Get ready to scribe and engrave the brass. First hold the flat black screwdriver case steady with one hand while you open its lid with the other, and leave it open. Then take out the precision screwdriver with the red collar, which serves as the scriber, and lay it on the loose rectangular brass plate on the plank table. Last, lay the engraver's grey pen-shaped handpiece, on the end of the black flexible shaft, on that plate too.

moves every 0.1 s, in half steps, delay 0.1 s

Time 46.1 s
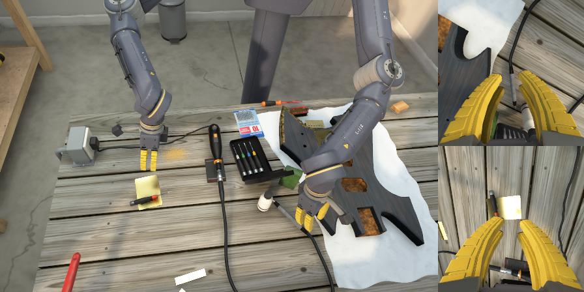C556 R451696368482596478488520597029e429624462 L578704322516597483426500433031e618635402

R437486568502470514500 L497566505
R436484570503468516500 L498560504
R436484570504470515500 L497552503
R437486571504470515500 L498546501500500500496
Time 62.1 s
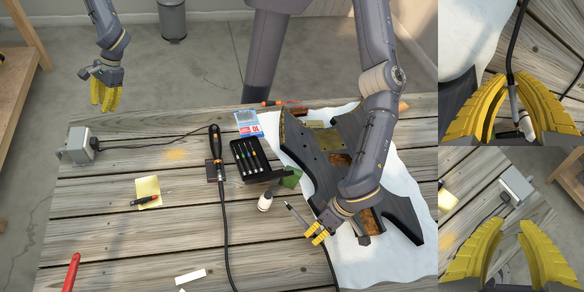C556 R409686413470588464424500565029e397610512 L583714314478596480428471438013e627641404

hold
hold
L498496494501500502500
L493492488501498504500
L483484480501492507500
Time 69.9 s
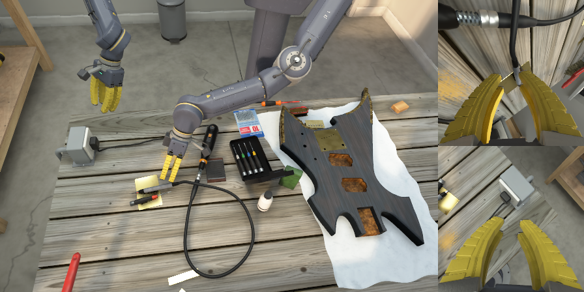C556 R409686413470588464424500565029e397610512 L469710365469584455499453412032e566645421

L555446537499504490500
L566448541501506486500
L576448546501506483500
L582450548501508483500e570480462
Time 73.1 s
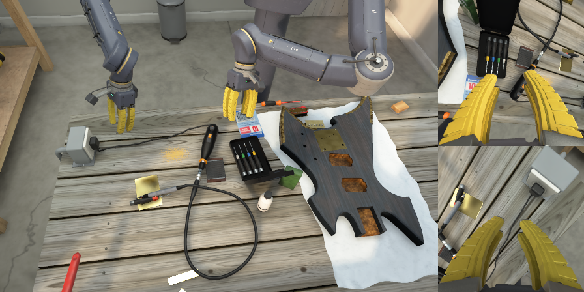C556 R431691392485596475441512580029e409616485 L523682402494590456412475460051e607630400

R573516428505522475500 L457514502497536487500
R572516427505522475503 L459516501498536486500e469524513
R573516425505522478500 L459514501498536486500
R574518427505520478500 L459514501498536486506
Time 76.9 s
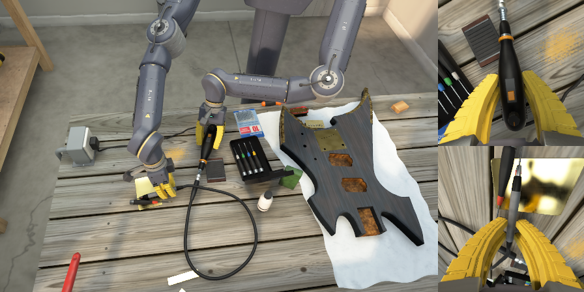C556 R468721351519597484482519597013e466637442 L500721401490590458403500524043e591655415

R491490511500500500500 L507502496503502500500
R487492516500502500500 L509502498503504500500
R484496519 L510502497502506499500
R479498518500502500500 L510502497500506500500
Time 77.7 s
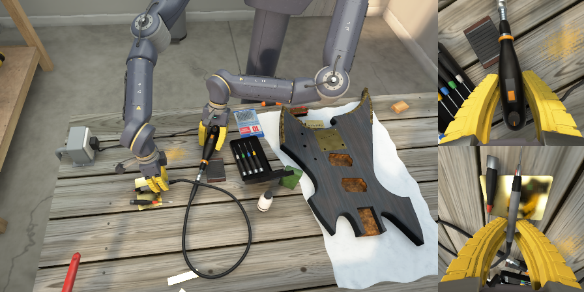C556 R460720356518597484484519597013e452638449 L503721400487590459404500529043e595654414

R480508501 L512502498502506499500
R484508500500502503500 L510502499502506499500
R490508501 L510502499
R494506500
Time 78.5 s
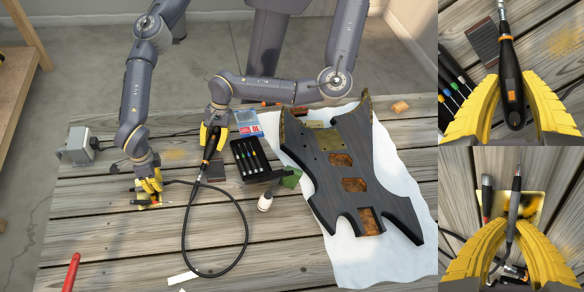C556 R456722356517597483485519597013e454639448 L504721399487591460405500531043e597654413

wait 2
L510502499500504500500
L513502500500506500500
L514502498
L514500498500506497500
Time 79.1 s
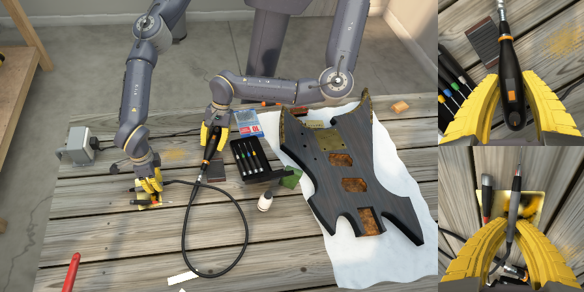C556 R456722356517597483485519597013e454639448 L504721399485590460405499532043e598654413

L517500499500506497500
hold
L513500500
hold
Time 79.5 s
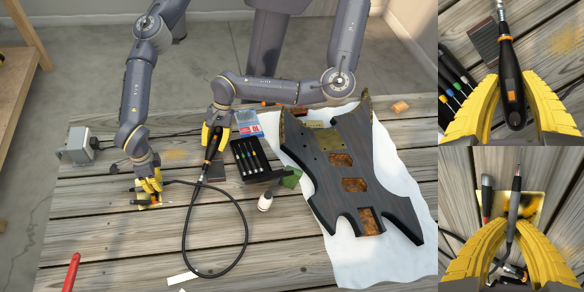C556 R456722356517597483485519597013e454639448 L505721399486590460405499532043e599654413

hold
hold
L507500499500504500510
L506500500500504500506
L503500500499502498509
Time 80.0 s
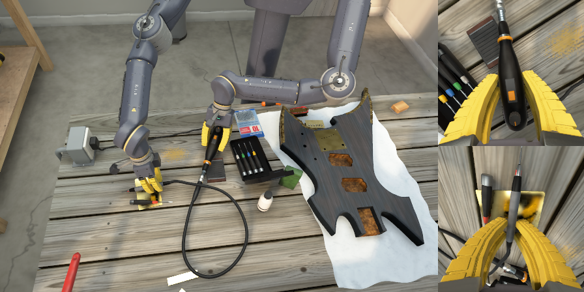C556 R456722356517597483485519597013e454639448 L505721399485590460405499532043e599654413

L501500502
R500502500500500500510 L500500503502502499500
hold
R500502500500500500509 L501498502
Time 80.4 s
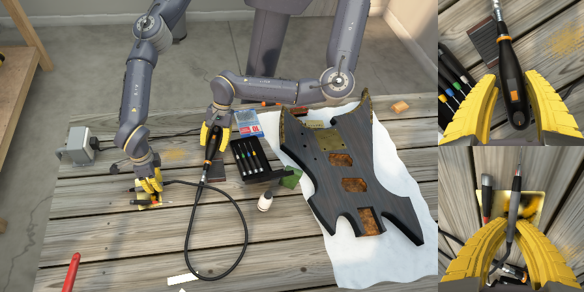C556 R456722356517597483486519597016e454639448 L505721399486591460405500532054e598654413

R501500502 L503492503
L504484505
R500498500 L505470509500500500503
L507458515
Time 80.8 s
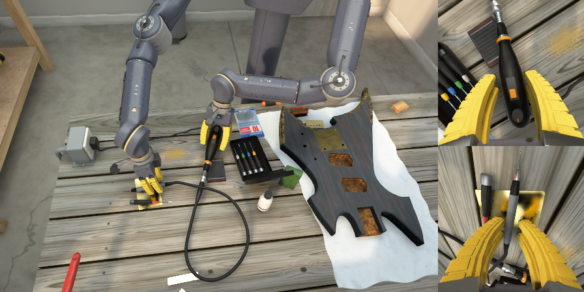C556 R456722356517597483486519597024e454639448 L506719400486591460405500532058e598653412

R500496500 L511444522498500501500
L518438527
R500496500 L526434533496498501500
R498496501 L534430537493494501500
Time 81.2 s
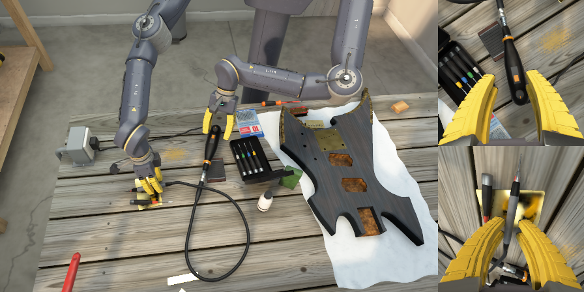C556 R456722356517597483486519597024e454638448 L509707405485590459405499532058e600649409

R498490501 L543428545490492501497
R497486503 L550426547488492502500
R497476503 L554426549488492502500
R494468505 L553428547490490501500
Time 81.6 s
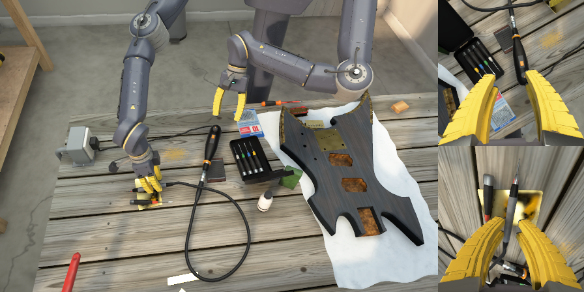C556 R456719357517597483486519597024e450637450 L519690416485586450404499527057e604638404

R492456509 L543438542490492501500e482434479
R490450513500498503500 L537450534492492499500e479436484
R481444524500494506500 L525466523494494500500
R470444539499492511500 L514478514
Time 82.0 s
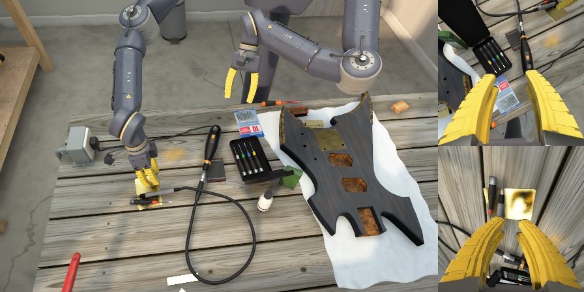C556 R454710359515597483484519597024e444633452 L527679423487582445403499523057e602628401

R455446556497488518500 L506490508
R449452569497484524500
R441456579498480528500
R437458584499480530500
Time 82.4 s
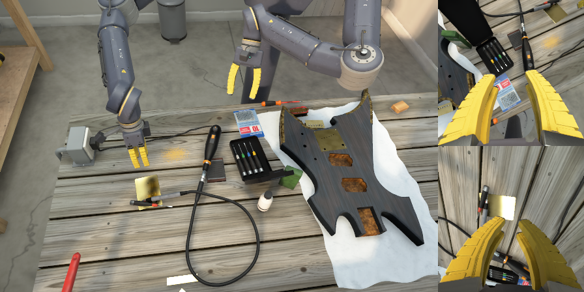C556 R443698373500598481470518594024e423623467 L528677424487582444402500522057e600623400

R434458587497480531500
R434458587497478531500
R434458587497478531500
R436456585497480531500
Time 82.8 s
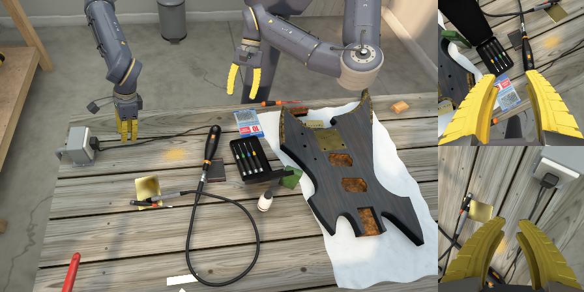C556 R429689391481595476452512587024e409614484 L528677424487582444402500522057e600623400

R437458584497480531500
R441462579499480530500
R449468564499484524500
R462476548500488518500
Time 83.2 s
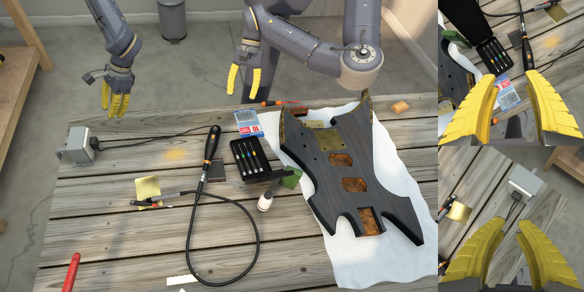C556 R418682406467590471440504580024e402608497 L528677424487582444402500522057e600623400

R478484529499494511500
R489492517500496506500
R494496505500498503500
hold
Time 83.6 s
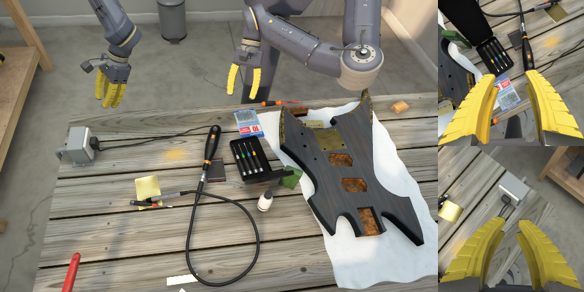C556 R414679412462587468436500577024e399606505 L528678424488582444402500522057e600623400

hold
hold
R503502495500496500500 L495502491501496502496
R508506488498492501496 L490502482503490503500
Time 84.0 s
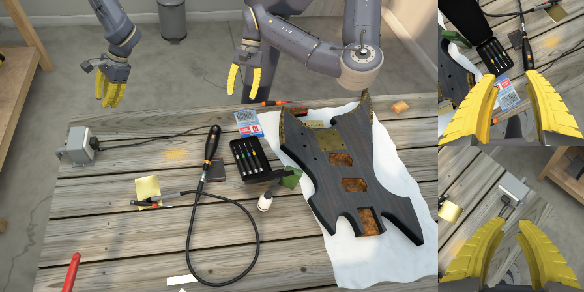C556 R414679412462587468436500576024e399606505 L527678423488582444402500521057e600623400

R513510478497484500500 L483504467505484506500
R518514472497476500500 L475504455506478510500
R522518464496468501496 L468506443509472514489e512528505
R525520458494464502493 L463508434510470515485e508530506
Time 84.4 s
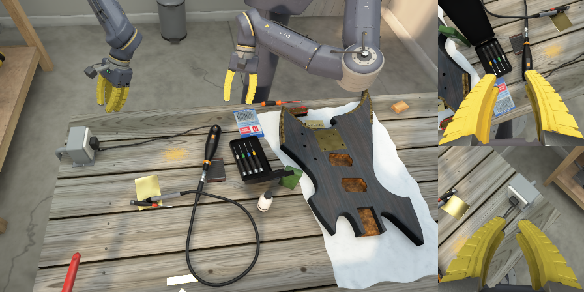C556 R418682406467586460424501565020e400608504 L523679414491584447400493505048e601626400

R527518454493462501500 L463508432512468514500e504528507
R529520454494462500495 L462506430510466515494
R528520456494462500500e506508485 L460508431511466517500
R528520456494462500496 L460508431511468517494
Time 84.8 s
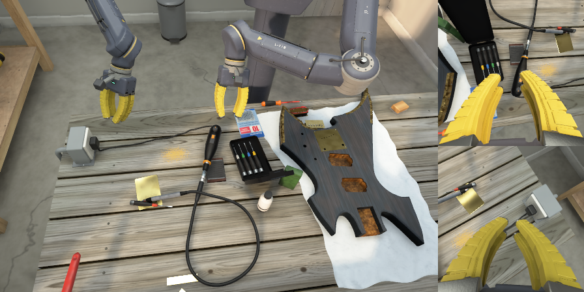C556 R423686396479584450409502542014e401611501 L515680400495588452403483480036e600631402

R528518456493462501500 L462508433510468515500
R528520456493462501496 L462508433510466515500
R528520456496462501500 L463510432509466516500
R528518456496462501500 L465512433507466515500
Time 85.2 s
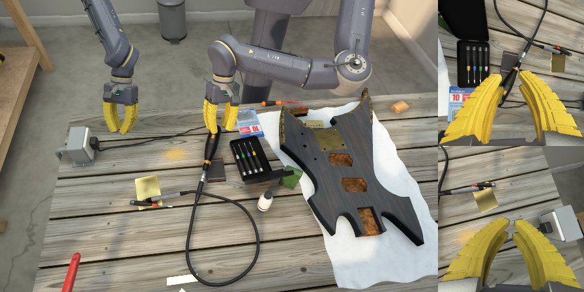C556 R429690387493582443401503515008e403613496 L507682385497591459413477456032e595633404

R528518456493460501500 L470516436504466515500
R526520457493462501500 L475522440502466514500
R529522457494462500500 L481526440500464513500
R529520457496462501491 L482528442500464513500
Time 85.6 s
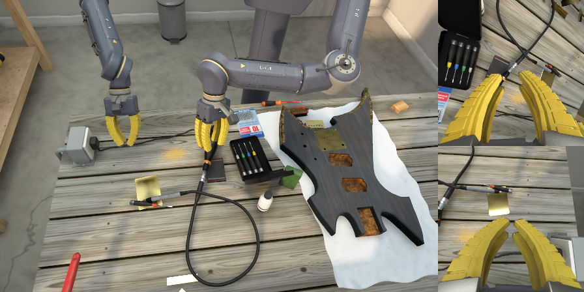C556 R436694377510579440401502487008e406616490 L502687372499592461430471435032e588635406

R526520457496462501500e524506457 L482528442500464513500
R526520457493464501500e526514457 L485530442499464511500
R525526458493468501500 L487530441499464511500
R524534464496474501500 L488530445498464513500
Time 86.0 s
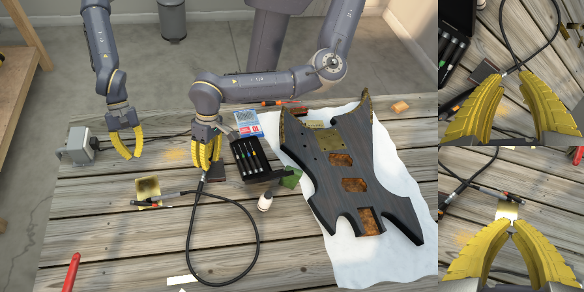C556 R440698369523577441406501465000e410617483 L499692361502592462449468420032e582635409

R521542466497482500500 L494534450498468510500
R518550469498488501500 L504538455498472507500
R513556476 L513542463498478507500
R513554478 L521544469498482504500
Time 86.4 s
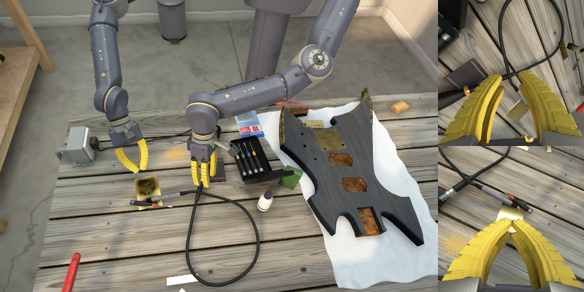C556 R445709362530577444412500453000e419629474 L499701350504593462472465411032e572636413

R507544484 L525542474500484503500
R505532488 L519532482500488503500
R502518493 L514522488498492501500
L509514492
